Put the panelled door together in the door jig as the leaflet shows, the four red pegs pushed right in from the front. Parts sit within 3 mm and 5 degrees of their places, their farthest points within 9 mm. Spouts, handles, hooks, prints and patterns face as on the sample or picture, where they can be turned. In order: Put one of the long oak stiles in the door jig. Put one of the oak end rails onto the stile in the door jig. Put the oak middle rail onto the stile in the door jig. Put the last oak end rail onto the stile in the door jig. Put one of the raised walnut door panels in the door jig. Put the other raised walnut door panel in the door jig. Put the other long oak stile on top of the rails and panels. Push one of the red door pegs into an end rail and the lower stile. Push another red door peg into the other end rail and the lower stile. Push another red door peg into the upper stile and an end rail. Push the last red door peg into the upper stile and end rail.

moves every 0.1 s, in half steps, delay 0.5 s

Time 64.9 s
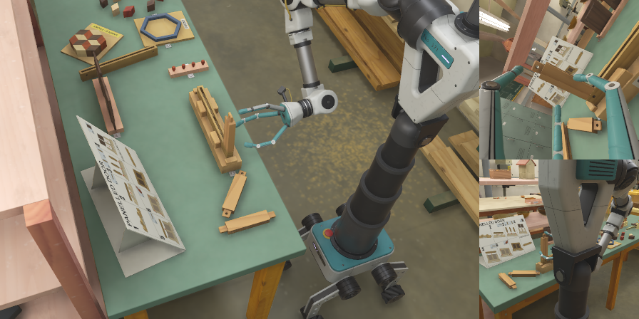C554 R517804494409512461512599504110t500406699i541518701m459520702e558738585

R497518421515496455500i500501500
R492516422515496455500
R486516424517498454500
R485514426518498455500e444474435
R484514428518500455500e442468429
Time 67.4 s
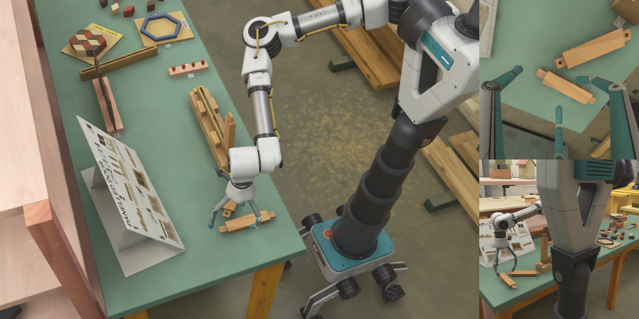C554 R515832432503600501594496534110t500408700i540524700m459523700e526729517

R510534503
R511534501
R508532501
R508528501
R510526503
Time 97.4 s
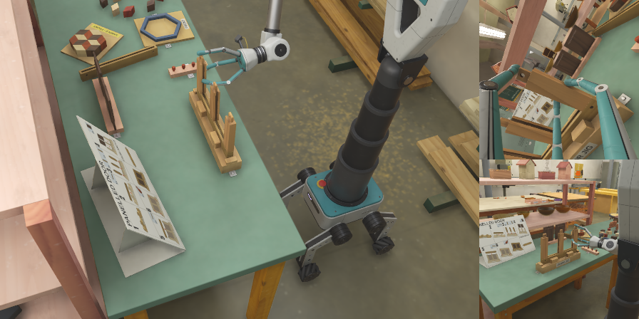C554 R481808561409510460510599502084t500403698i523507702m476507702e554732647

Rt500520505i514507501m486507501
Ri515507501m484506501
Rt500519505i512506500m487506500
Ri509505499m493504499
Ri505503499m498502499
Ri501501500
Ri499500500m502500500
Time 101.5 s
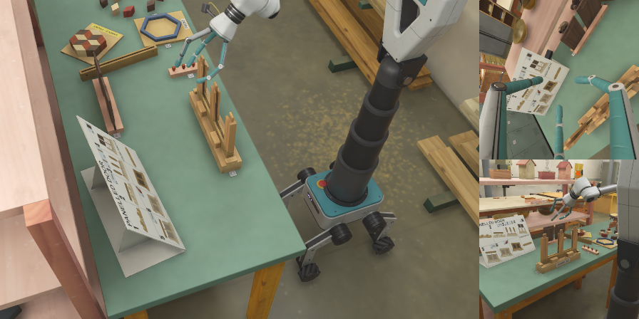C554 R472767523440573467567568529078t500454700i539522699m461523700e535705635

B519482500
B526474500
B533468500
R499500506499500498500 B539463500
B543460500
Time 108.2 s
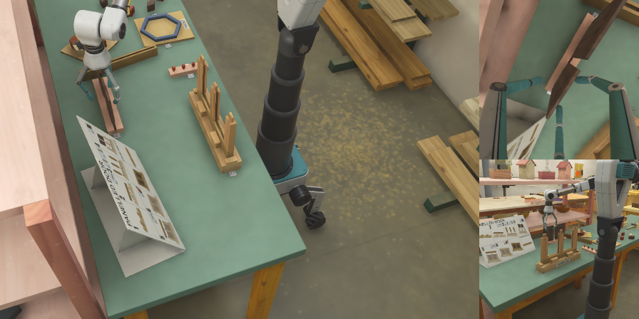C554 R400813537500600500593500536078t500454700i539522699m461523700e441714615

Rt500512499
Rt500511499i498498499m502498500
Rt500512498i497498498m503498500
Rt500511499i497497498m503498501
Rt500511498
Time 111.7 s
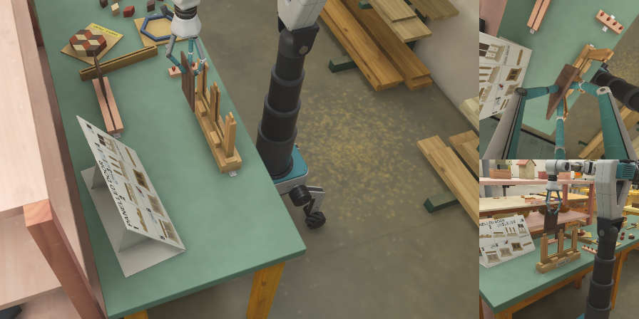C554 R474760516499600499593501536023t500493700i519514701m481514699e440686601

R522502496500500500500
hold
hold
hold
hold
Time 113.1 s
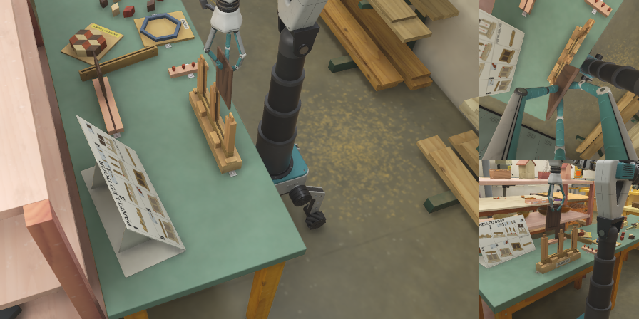C554 R499750511499600500593501536023t500493700i519514701m481514699e445679584

R504492492511502501500
hold
hold
hold
hold
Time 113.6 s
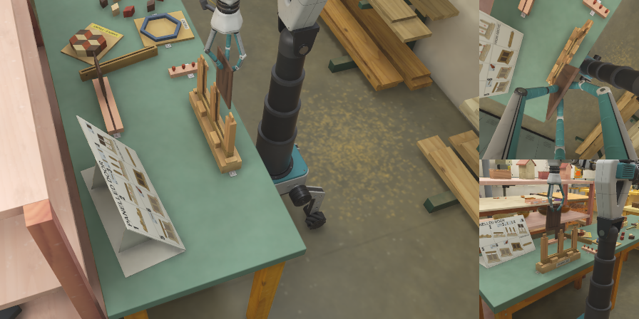C554 R499750510499600503593500536023t500493700i519514701m481514699e446678583

R502502499
R502506499
R503512500500498500500
R503516500
R503518500
R503518500
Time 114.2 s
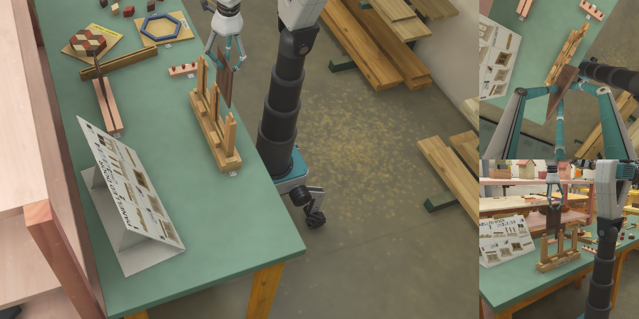C554 R499749510498600507594499535023t500493700i519514701m481514699e447677580

R504518499
R504520499
R504522499
R504524499e495512504
R504522499e497506502
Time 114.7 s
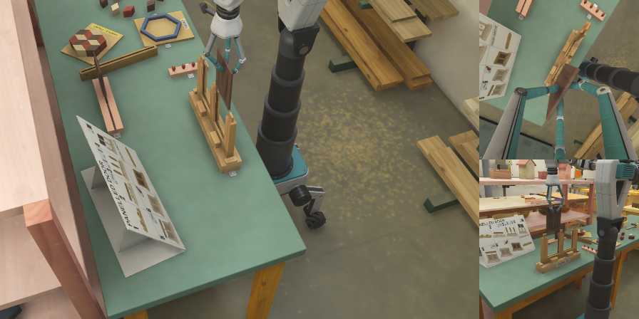C554 R499752510498600507593499536023t500493700i519514701m481514699e447679580

R502516499
R502512499
hold
R503502498
hold
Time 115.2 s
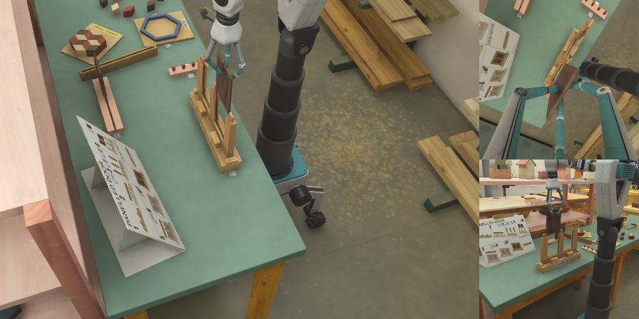C554 R499757511498600507593499536023t500493700i519514701m481514699e447682580

hold
hold
R503510500
R503524500
R503548500
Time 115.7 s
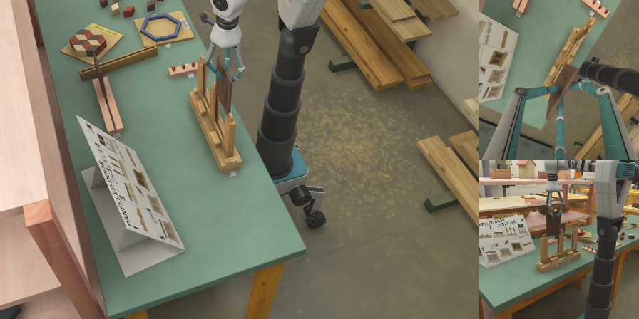C554 R499760510498600507593499536023t500493700i519514701m481514699e446682580

R502566499
R503580498
R503586498
R503588498
R502586499500502500500
R502582499
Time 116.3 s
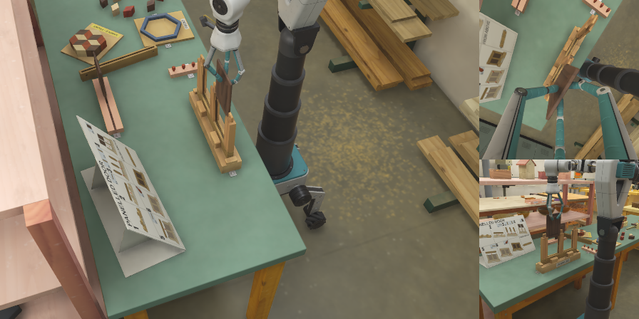C554 R499764511498600507593499536023t500493700i519514701m481514699e446685579

R502574499
R503558498
R504542499
R504526499
R503516500
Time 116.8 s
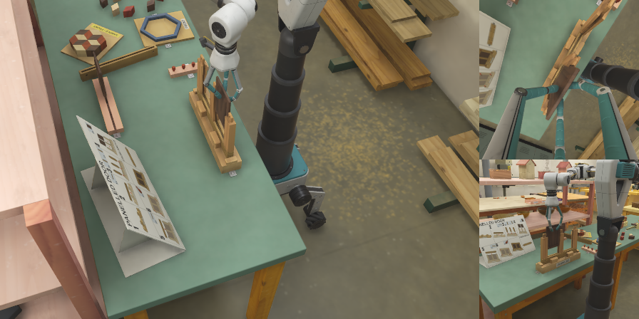C554 R498782510499600507593499536023t500493700i519514701m481514699e446696578

R502508499
hold
hold
hold
Rt500493499i512507501m488507501
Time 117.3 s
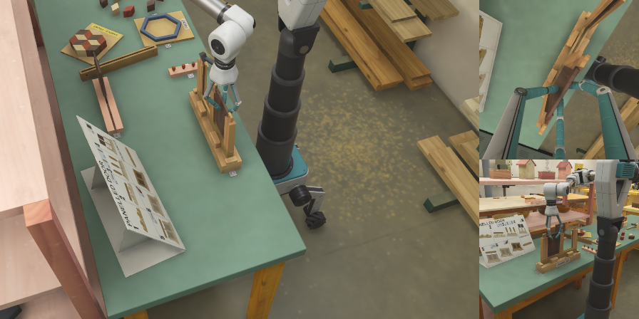C554 R499795510499600507594499535023t500493700i519514701m481514699e447704578

Rt500494498
Ri513508501m487508501
Rt500491500i511506499m488507500
Rt500487501i509504498m491503499
Rt500486502i505501498m495500500
Rt500486502
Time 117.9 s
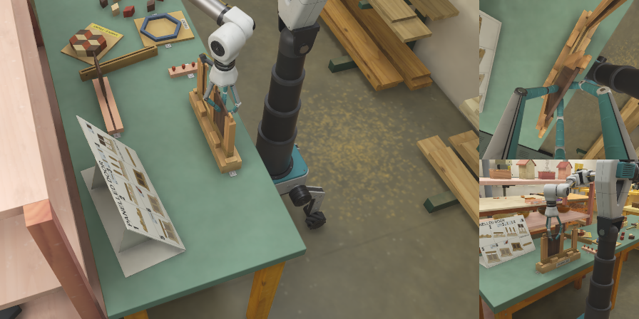C554 R498796510499600507594499535026t500493699i521515701m479515699e447705578

Rt500487501i500499499
Rt500488500
Rt500489499
Rt500492499
hold
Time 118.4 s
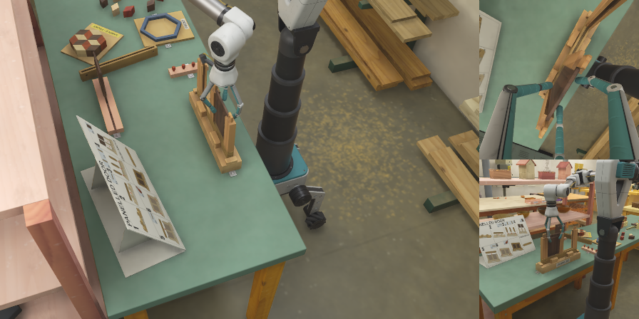C554 R498796510499600507594499535064t500476699i539524700m461524699e447705578

hold
hold
R503492500t500505500i496497500m504497500
R503482500
R503466498t500505500i496497500m504497500
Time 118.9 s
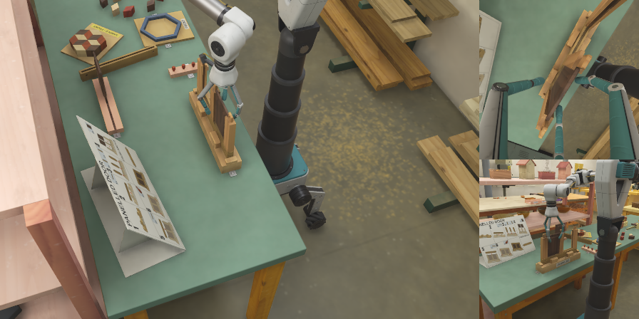C554 R498796510499600507594499535076t500457700i538523699m461523700e447705578

R503452498t500505500i496497500m505497500
R503440500t500505500i496497500m505498500
R501434502t500505500i496498500m505498500
R493432513500500500500t500505500i495498500m505497500
R485430522t500505500i495498500m505497500e484452535
R476436531t500505500i496497500m505497500
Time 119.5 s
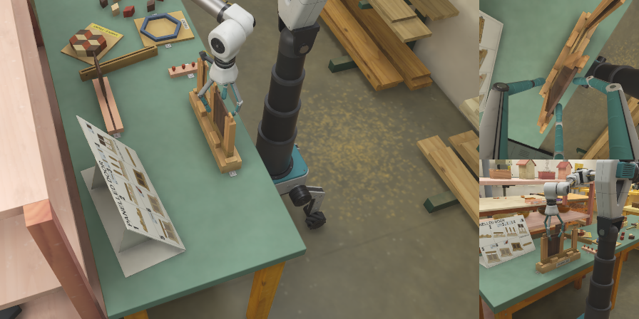C554 R498793510499600507594499535067t500460699i534520700m465520700e447703578

R475446533498498501500t500505500i496497500m505497500
R485466522t500505500i496497500m505497500
R493482511500500500500t500505500i495498500m505497500
Rt500505500i495498500m505497500
Rt500505500i496498500m505497500
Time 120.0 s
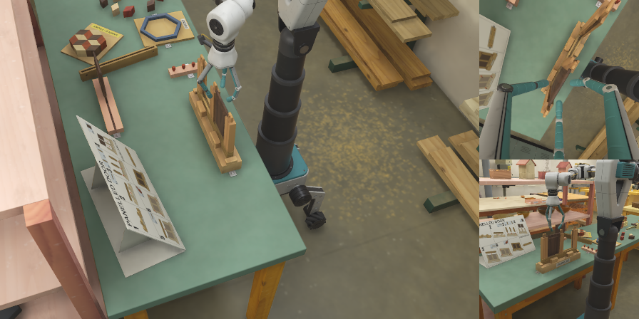C554 R496779513499600506594499535050t500469699i528516700m473516700e445695581

Rt500505500i496497500m505497500
Rt500505500i496497500m505497500
Rt500505500i496497500m505497500
Rt500505500i496498500m505497500
Rt500505500i496498500m505497500
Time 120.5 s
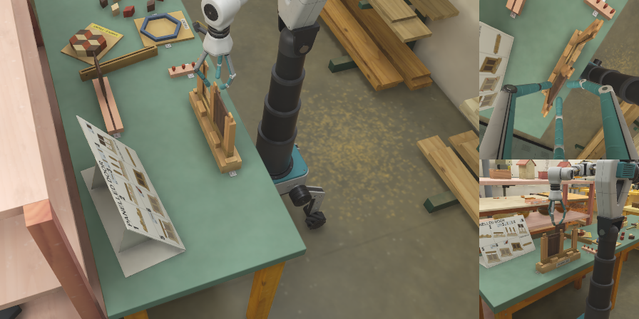C554 R493773517499600506593499536034t500477699i521512700m481511700e443690587

Rt500505500i496498500m505497500 B497496500
Rt500505500i496497500m505497500 B488486500
Rt500505500i496497500m505497500 B478474500
Rt500505500i496498500m505497500 B471465500
Rt500505500i495498500m504498500 B469462500
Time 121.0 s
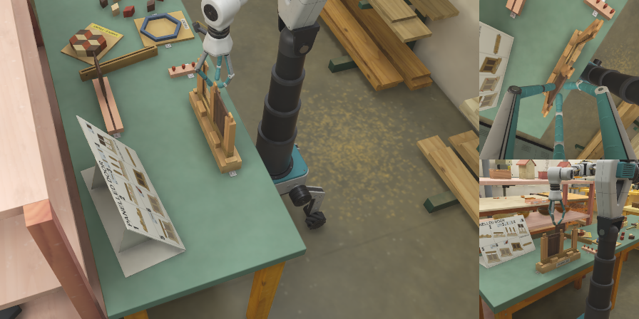C554 R493773516499600506593499536017t500485699i515508700m488507700e443690587

Rt500505500i495498500 B472466500
Ri496497500m502498499 B479476500
Ri495497500 B490490500
Rt500505498i494496498m508495497
Rt500506498i494496497
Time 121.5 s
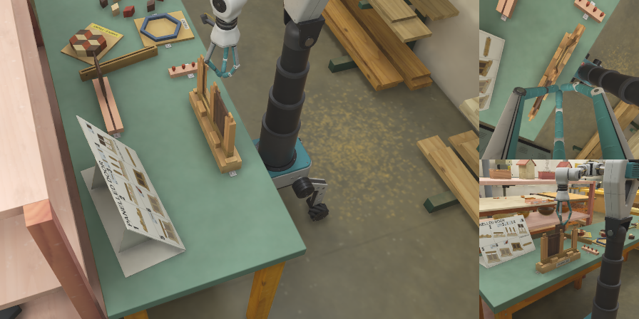C554 R499773530498600506593499536002t500493699i509505700m495503700e447690600

Ri494496497
Rt500506498
hold
hold
hold
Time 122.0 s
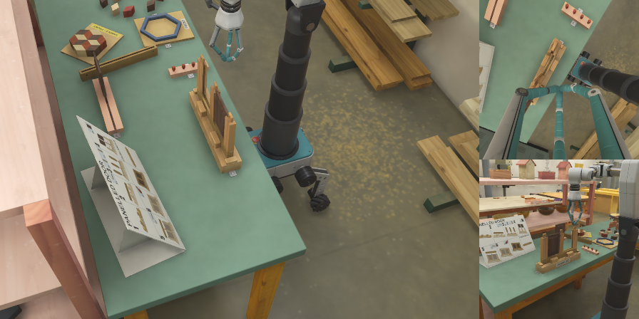C554 R501773543499600505593499535000t500495700i506503701m496503701e452690612

hold
Rt500505498
hold
hold
hold
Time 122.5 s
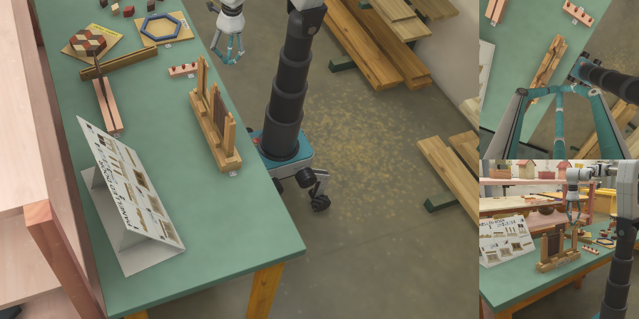C554 R502773542499600506593499536000t500495700i506503700m496503701e452690612

R475494523497500500500
R445490546
R418486570493500498500m507496497
R409486579493498498500
R414494572493498498500
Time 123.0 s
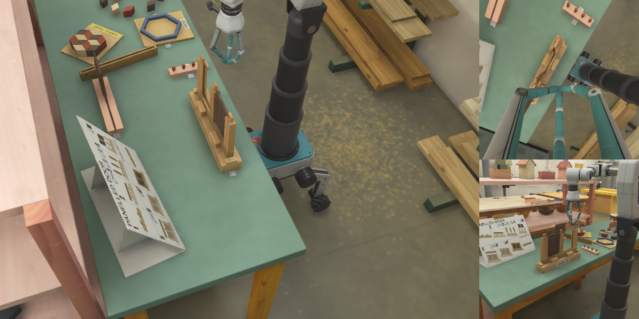C554 R502773542499600506593499536000t500495700i506503700m496503701e452690612

R430504560
R457518536498500501500
R481524515t500504498
R498518501
R502510496
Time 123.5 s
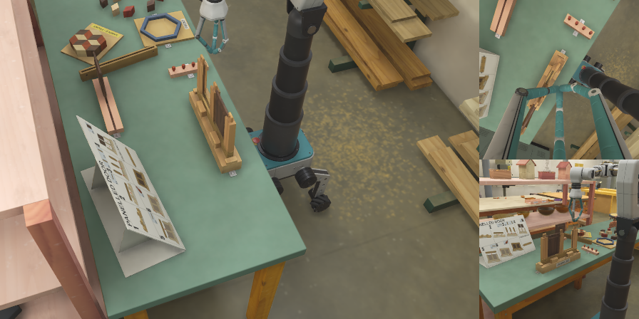C554 R488771553500600502593499536000t500495700i506503700m496503701e448690630

R503502498500500500500i494497497m506496497
hold
hold
hold
hold
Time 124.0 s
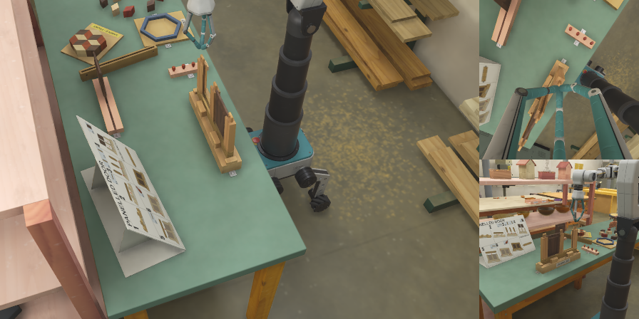C554 R480775559500600500593500536000t500495699i506503700m496503700e448692644

R507494492
R509490488m506497497
R509494488498498501500
R505504491
R503512498
R501512502500500500500
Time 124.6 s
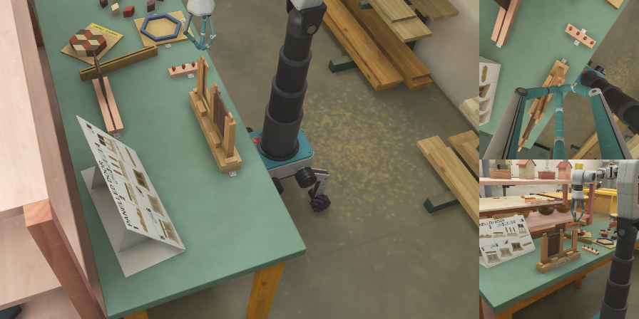C554 R480775559500600500593500536000t500495699i506503700m496503700e448693644

R498508504
R498504507
R496504508
R498504507
R501506502
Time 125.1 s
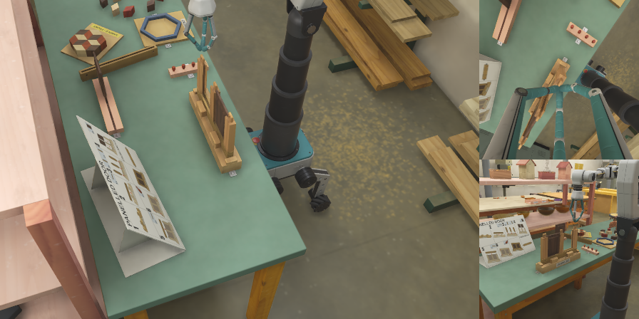C554 R481775558500600500593500537000t500495699i506503700m496504700e447693642

hold
R503498498
R503488498
R503476498e499482506
R504468499e501474507
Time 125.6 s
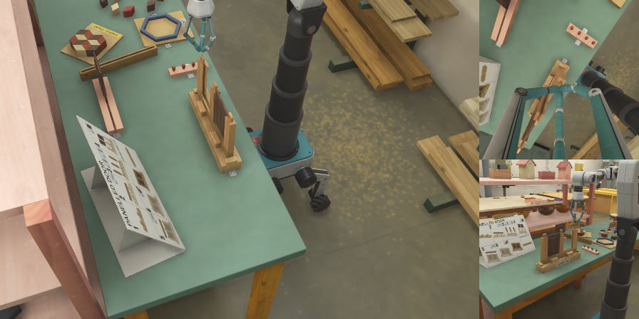C554 R480777559500600500593500537000t500495699i506503700m496504700e448694644

R504458499
R504456499
R502460499
R502470499
hold
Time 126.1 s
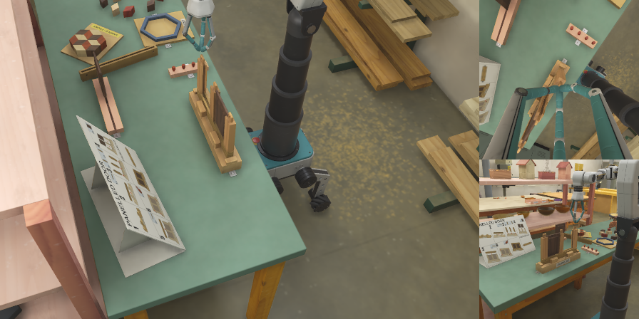C554 R480776559500600500593500537000t500495699i506503700m496504700e448694644

R503492498
R503496498
hold
hold
R503506498
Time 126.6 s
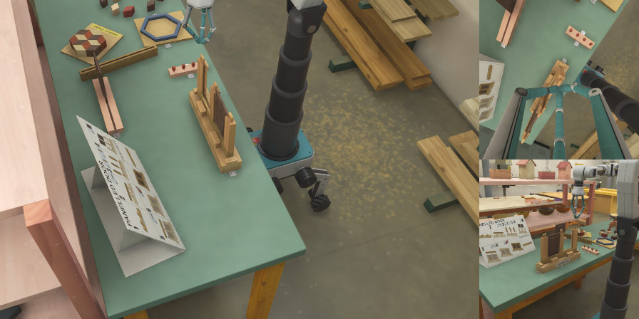C554 R480768559500600499593501537000t500495699i506503700m496504700e448688644

R505516496t500503499
R506532495
R508546494
R508556491t500504498
R508556491
R508550494
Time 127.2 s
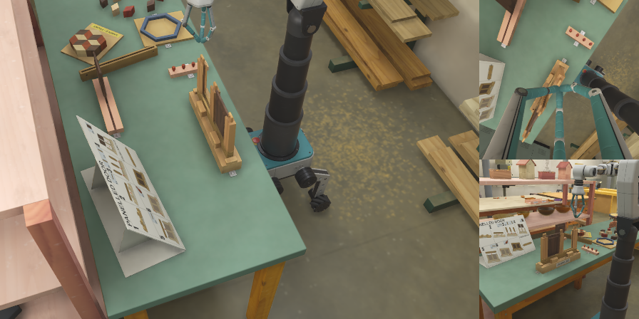C554 R480768559500600500593500537000t500495699i506503700m496504700e448688644

R505538496500502500500
R504526499
R503518500
R500514503
R498514507t500504499
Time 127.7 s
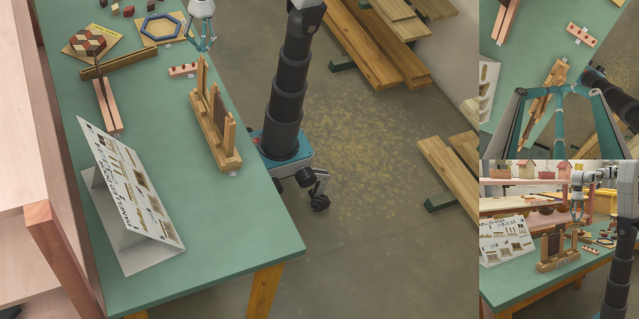C554 R480777558500600500593500537000t500495699i506503700m496503700e447694642

R495514509
R497516510m505498499
R499518506
R503522500t500504498
Rm505499499
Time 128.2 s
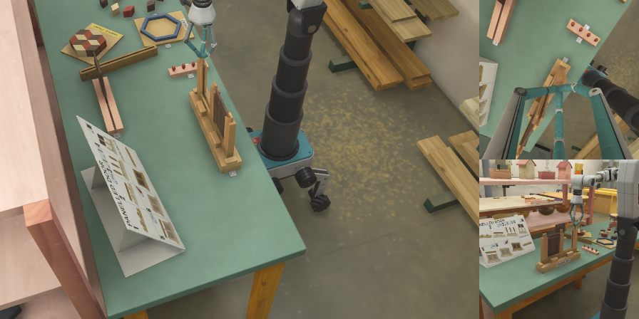C554 R481782558500600499593500536000t500494699i506502698m496503699e448697642

R504518499
R503510500
R503500500t500504499
R503486500
R504472499
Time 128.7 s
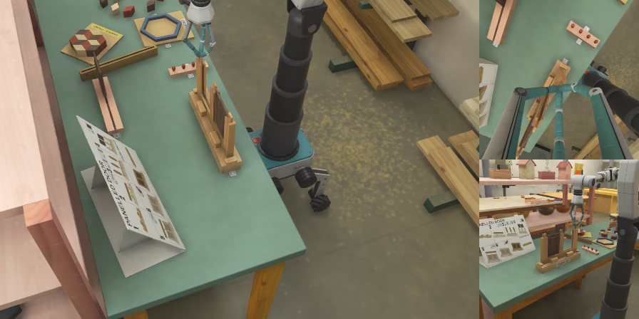C554 R480783559500600499593501536000t500494699i506502698m496502698e448698644

R504458499t500503499
R504452499
R503460500
R503470500
Re500482503
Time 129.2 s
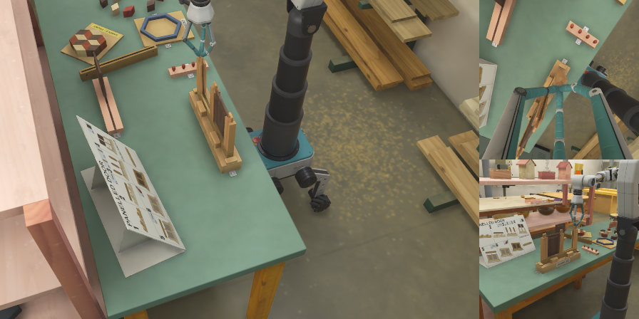C554 R480782559500600500593500536000t500494699i506503699m496504699e448697643

hold
hold
Rt500504499
hold
hold
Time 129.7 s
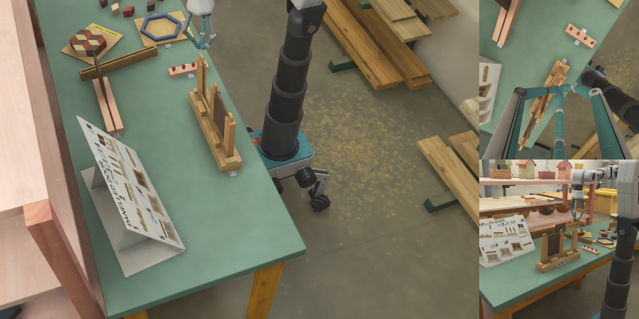C554 R480774559500600500593500536000t500494699i506503699m496504699e448693644

R497500500500506500500t500499499i498499499m502500499
R490500500500514500500t500483501i512507501m486509501
R476504501500526500500t500465501i528516501m469519501
R466506502500536500500t500465501i532519501m465520501
R460508504500542500500t500476499i522513499m477513499
R457508503501546502500t500491499m491504499
R455506505501548502500
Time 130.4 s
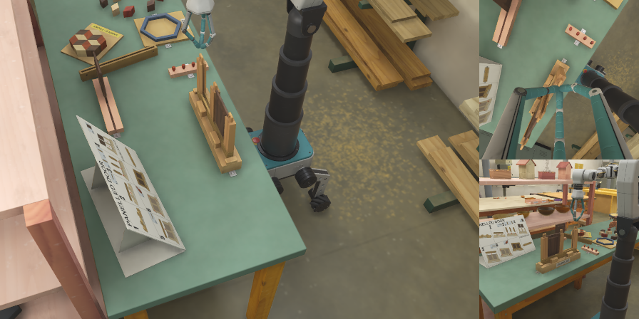C554 R479774559500600500594500534000t500493698i506503699m495504699e448692644

R454506503501548502500e501500517
R454508503500548500500m500499500
R455508505500546500500t500501500
R455508505500546500500
R455506505498546501500m501499500
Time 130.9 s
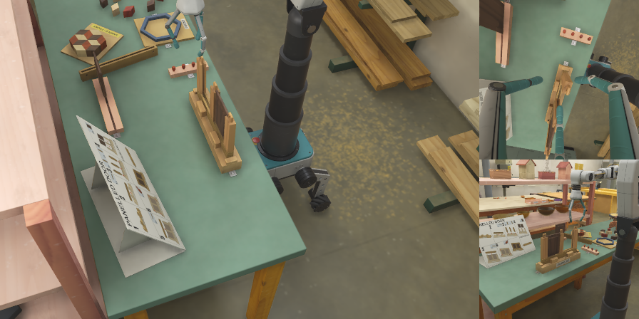C554 R471775560500600500600500507079t500454699i539522699m460524700e448693648

R456506502500548503500
R455508505501548502500
R455508505500548500500
R455508505500548500500
R454508503500548500500
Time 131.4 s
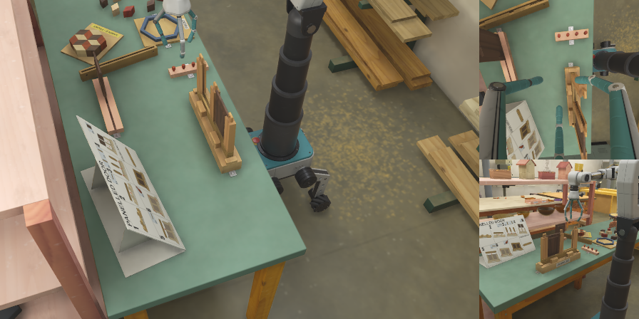C554 R460778561501600500596499472079t500454699i539523699m460524700e448694651

R456506502501546502500e501498507
R456506502501546502500
R456506502500546503500
R457508503498548501500
R455508505500548500500
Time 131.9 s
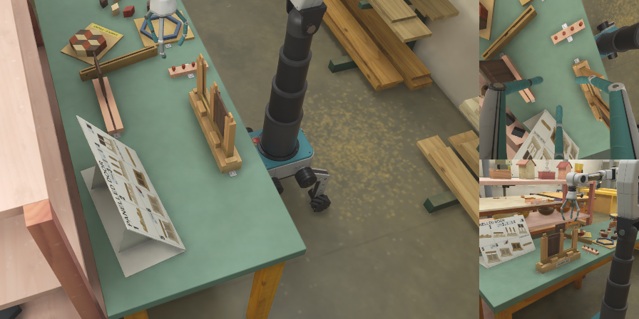C554 R450780562500600500579500439078t500454699i539523699m461523700e448696653

R455508505500548500500
R454506503500546500500
R455506505500546500500
R455506505501548502500
R455508505501548502500
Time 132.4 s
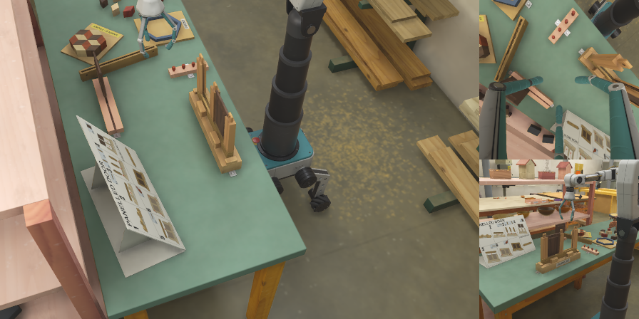C554 R440782563500600500553500415078t500454699i539523699m461523700e448696654

R456508502500548503500e500506497
R456508502498546501500e500504497
R455506505498546501500e500502497
R455508505500548500500
R455508505500548500500
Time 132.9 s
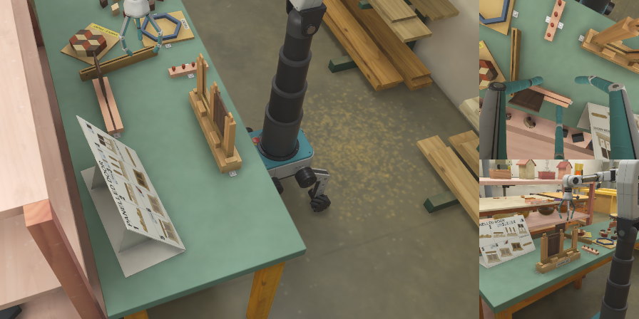C554 R429784565500600500520500402078t500454699i539523699m461523700e448698653

R455508505501548502500
R455506505501546502500
R455506505501546502500
R454506503498546501500
R454506503498548501500
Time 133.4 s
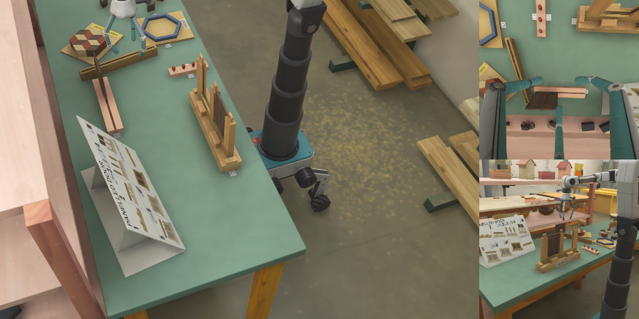C554 R419786566500600500485500401078t500454699i539523699m461523700e448699652

R455506505498548501500e498502484
R455506505501548502500
R457506503501548502500
R456506502500548500500
R455506505500546500500
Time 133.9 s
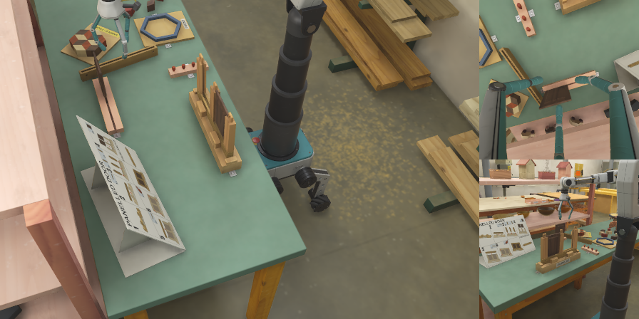C554 R408788567500600500452500413078t500454699i539523699m461523700e448701649

R455508505500546500500
R457508503500546503500
R464516503500540503500
R471524502500532503500
R483532501500520500500
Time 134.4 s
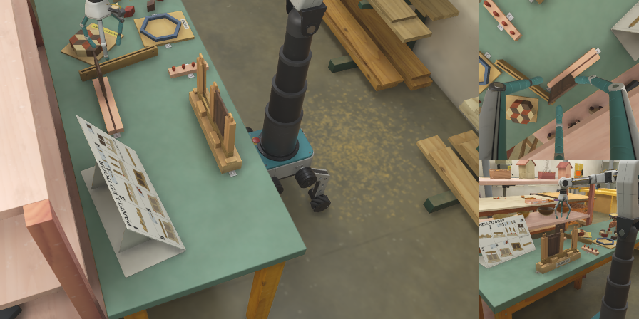C554 R398790568500600500423500436078t500454699i539523699m461523700e448702645

R491534502
R500524500
hold
hold
R504498499
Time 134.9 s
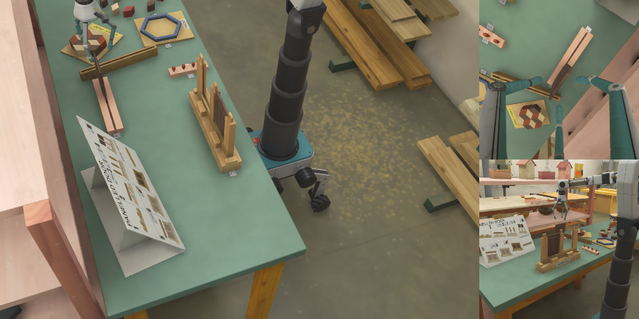C554 R389794569500600500408500461078t500454699i539523699m461523700e448705639

hold
hold
R503504500
R503512500501500502500
R504524502501502502500e501510492
R504534502e503514490
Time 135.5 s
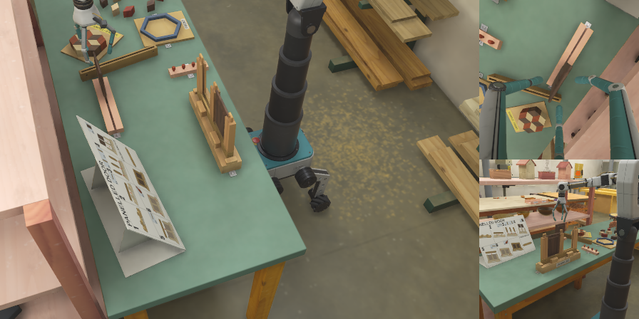C554 R389798569500600500407500463078t500454699i539523699m461523700e448708637

R504540502
R506538501
R506536501
R503530500
R502528499
